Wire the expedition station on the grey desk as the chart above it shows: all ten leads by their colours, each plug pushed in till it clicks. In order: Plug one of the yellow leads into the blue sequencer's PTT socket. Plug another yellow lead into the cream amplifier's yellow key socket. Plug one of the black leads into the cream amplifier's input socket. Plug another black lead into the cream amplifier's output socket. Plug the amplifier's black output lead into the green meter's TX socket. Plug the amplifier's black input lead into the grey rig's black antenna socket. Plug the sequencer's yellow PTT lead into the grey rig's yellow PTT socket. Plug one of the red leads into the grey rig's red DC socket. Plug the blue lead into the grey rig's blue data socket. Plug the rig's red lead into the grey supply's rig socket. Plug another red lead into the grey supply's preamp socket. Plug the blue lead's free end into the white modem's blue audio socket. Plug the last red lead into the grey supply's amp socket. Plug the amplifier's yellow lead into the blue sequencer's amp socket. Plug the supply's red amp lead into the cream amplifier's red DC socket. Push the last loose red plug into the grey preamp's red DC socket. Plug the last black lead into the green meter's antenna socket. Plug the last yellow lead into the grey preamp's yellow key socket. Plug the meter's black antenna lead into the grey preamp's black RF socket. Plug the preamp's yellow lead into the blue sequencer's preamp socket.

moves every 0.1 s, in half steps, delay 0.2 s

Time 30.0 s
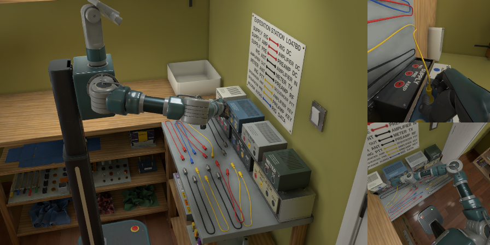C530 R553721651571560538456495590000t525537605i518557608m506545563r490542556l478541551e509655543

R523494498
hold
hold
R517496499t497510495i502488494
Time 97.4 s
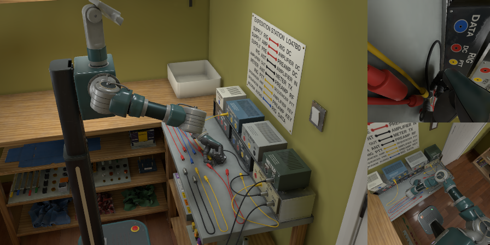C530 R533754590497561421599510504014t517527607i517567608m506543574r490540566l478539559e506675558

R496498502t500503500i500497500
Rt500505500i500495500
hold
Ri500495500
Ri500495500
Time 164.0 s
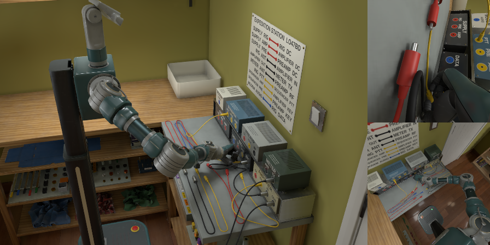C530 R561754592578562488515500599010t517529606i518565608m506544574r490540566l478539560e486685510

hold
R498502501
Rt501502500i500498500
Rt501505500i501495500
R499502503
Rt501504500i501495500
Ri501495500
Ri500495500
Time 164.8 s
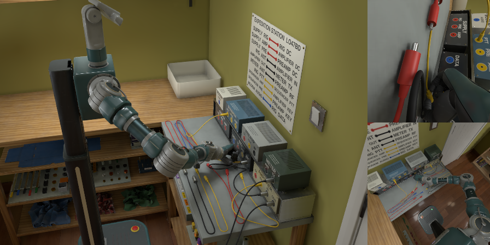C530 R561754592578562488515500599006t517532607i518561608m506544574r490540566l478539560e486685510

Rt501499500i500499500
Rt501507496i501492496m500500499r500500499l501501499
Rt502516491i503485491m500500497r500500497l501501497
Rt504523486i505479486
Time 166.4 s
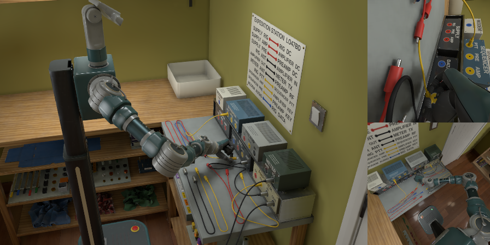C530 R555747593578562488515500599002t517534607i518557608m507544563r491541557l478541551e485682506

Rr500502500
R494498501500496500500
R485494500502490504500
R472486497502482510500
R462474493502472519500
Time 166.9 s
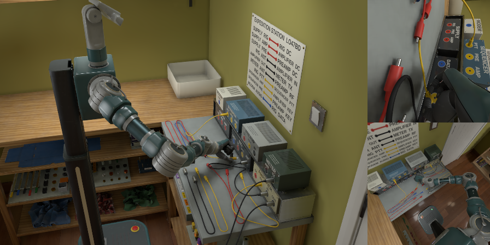C530 R555747593578562489514500599002t517534607i518557608m507545562r490543556l478542551e485681506

R463468495502466523500t502513493i503488493
R480464500503468521500t502515491i503486491
R497464503504472518500t502518489i504484489
R519468507502478514500t502520488i504482488
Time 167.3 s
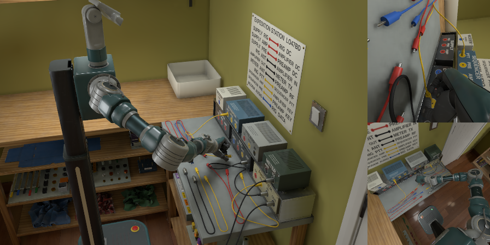C530 R548743592570571505494499600002t517534607i518557608m507545562r490543556l478542551e487669501

R532474508500486511500t503522486i505480486
R529484507t503524484i505478484
R517494503t502520487i504481487r500501499
R505498502t501516491i503485491m500501499r500501498l500500499
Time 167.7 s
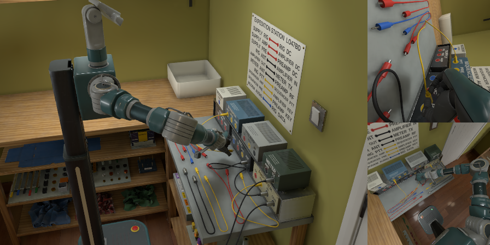C530 R551737594561578517478495598002t517534607i518557608m507545562r490543556l478542551e495649508

Rt501512493i502489493
hold
Rm500500501r499500500
R499500503
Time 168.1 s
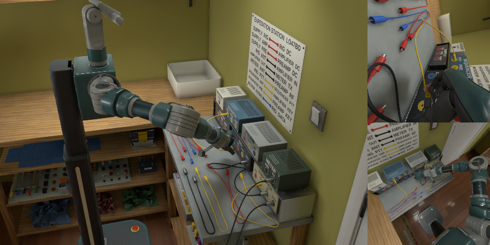C530 R553736594560578517478495597002t517534607i519557609m506546561r490544555l478542550e497647510

R502508504500498500500
R506516504499496498500
R512528503501496497500
R516536506501496497500
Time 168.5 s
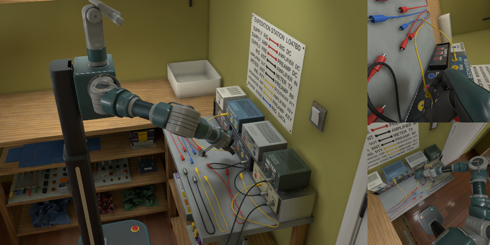C530 R554737594560578518477495597003t517534607i518557609m506546562r489544555l478542550e497647511

R514532507501496497500
R510520507501496497500
R503510503
hold
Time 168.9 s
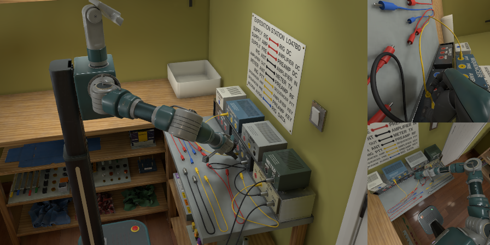C530 R557744595560577520474495597003t517534607i518557609m506546562r489544555l478542550e499653514

hold
hold
R503498501499502498500
R507498501
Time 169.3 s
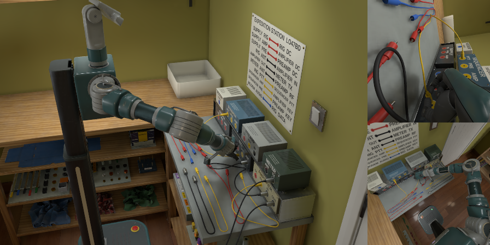C530 R558745596561577521473495596003t517534607i518557609m506546562r489544555l478542550e499655515

R510498502501502497500
R511496504501502497500
R510498502
R508496503t501513493i502487492r500500501l501500501
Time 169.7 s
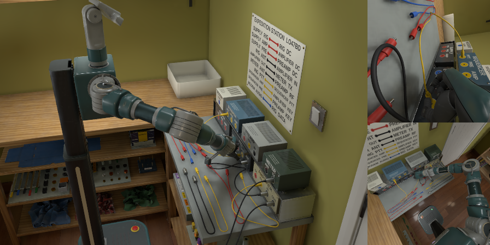C530 R560745596562576520474495597003t517534607i518557609m506546562r489544555l478542550e499655515

R507498501t501515492i503485491
Rt501517490i502484489
R502498504t502519489i501482488
Rt503522487i503480486
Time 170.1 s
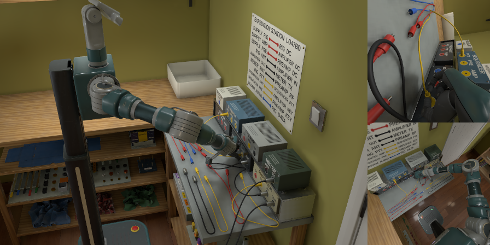C530 R561745596562576520475495597002t518534607i522556608m506546562r489543556l478542551e500655515

Rt503524485i504479484
R505496502
R507496501
hold
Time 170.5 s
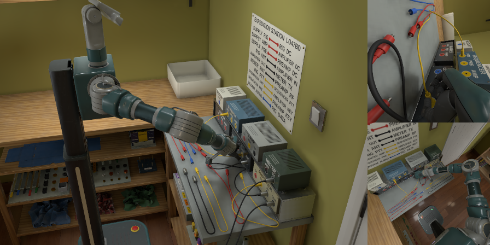C530 R561745596562576520475495597003t517534607i519557608m506546562r490543556l478542551e500656516

R508498503
hold
R507496501
hold
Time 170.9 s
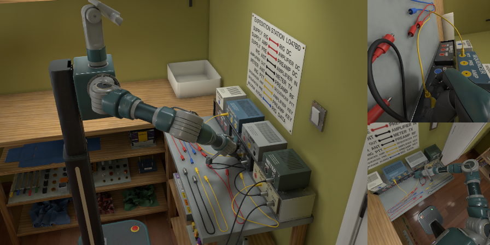C530 R561745596562576520475495597003t518534607i519557608m506546562r490543556l478542551e500656516

R503496501
R497498499
R493498499
R490498498
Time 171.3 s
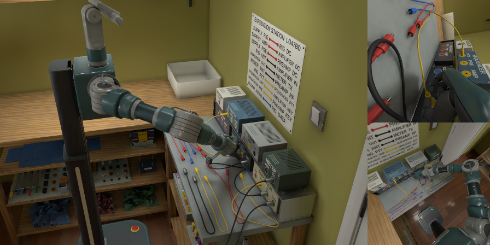C530 R561745596562576520475495597003t518534607i519557608m506546562r490543556l478542551e500655516

R488498499t503521487i504481487r500500499
Rt503520488i504482487
Rt503519488
Rt502515491i503486490m500500499l500500499
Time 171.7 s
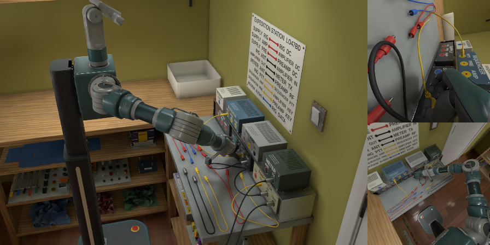C530 R560745596562576520475495597002t517534607i519557609m506546562r490543556l478542551e499656514

Rt501512494i502489493
R500500504
R501500508t501512493m500500501
R505500506
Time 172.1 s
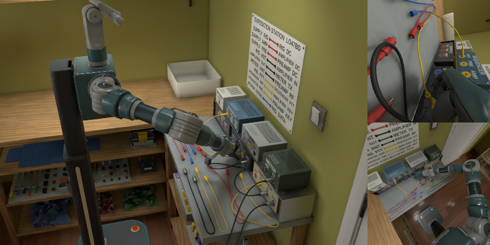C530 R560745595562576520475495597003t517533607i518557609m506546562r490543555l478542550e499656514

R506498504t501513493i503488492l500500501
Rt501515492i503486491r500500501
Rt501518490i504484489
Rt501520488i504482487l501500500
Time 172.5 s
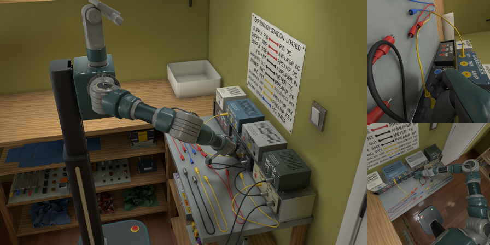C530 R561745596562576520475495597003t518533607i518556608m506546563r490543555l478542550e500656515

Rt501522486i504480486
Rt502524484i505479484
R503500503
R506500504
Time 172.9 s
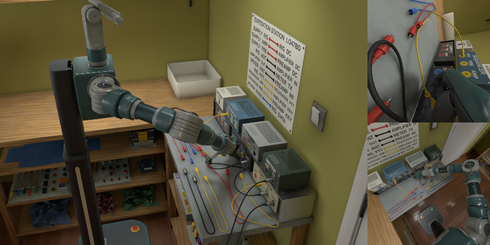C530 R561745596562576520475495597003t519533607i519556608m506546563r490543556l478542551e500656516

hold
hold
hold
R504498498
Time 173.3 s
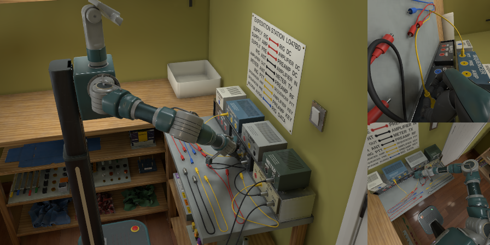C530 R561745597562576520475495597003t519534607i519556608m506546563r490543556l478542551e500656516

R505496498
hold
R508496499
hold
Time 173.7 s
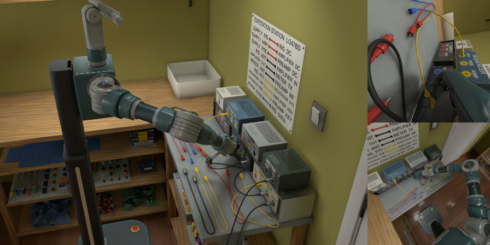C530 R561745596562576520475495597003t519534607i519556608m506546563r490543556l478542551e500656516

hold
R511496500
R513496501499498498500
R517496503
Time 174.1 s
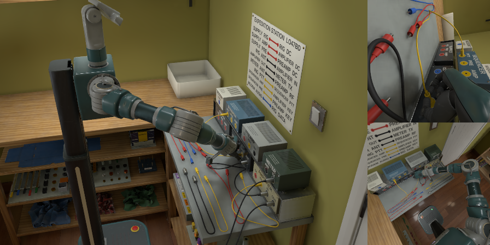C530 R561745596562576520475495597003t519534607i519556608m506546563r490543556l478542551e500655516

R519496503499498498500
R521496502499498498500
R521496502t498523484
R516494502500500500500
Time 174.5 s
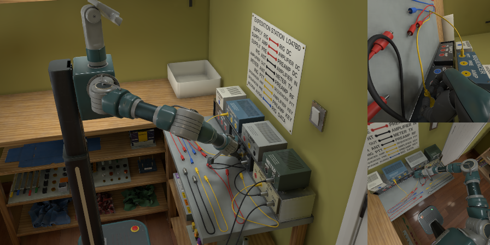C530 R562745597562576521472495596002t522534607i519556608m506546563r490543556l478542551e501655518

hold
hold
R508496499t499518489i504483489
R504498498t499507497i501494497
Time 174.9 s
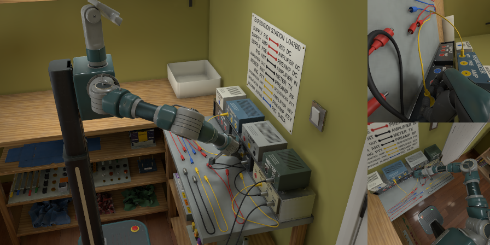C530 R563745597562575522471496596002t522534607i519556608m506546563r490543556l478542550e501655519

R501500497t500499500i500501500
R499500498t500498500
R499500498t500497500i500502500
R499498498t500497500i500502500
